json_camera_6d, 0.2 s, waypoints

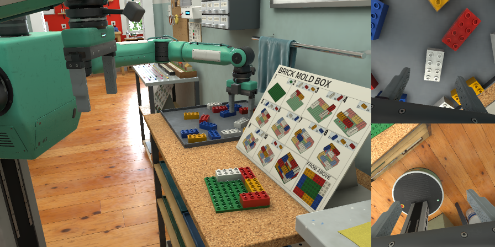R -159 -52 603, 5 94 33, -18 34 -92, 110. L 213 -46 1263, 3 94 33, 70 21 -68, 76. Base. Camera 451, -5 -94 -33
{"right": {"position": [-0.159, -0.052, 0.603], "rotation": [0.983, 0.017, -0.182, -0.177, 0.337, -0.925], "gripper": 0.110}, "left": {"position": [0.213, -0.046, 1.263], "rotation": [0.709, -0.257, 0.656, 0.704, 0.213, -0.678], "gripper": 0.076}, "base": [0.000, 0.000, 0.000]}

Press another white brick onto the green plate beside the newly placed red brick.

{"right": {"position": [-0.160, -0.052, 0.603], "rotation": [0.983, 0.017, -0.182, -0.177, 0.337, -0.925], "gripper": 0.110}, "left": {"position": [0.215, -0.046, 1.267], "rotation": [0.671, -0.273, 0.689, 0.741, 0.200, -0.641], "gripper": 0.076}, "base": [0.000, 0.000, 0.000]}
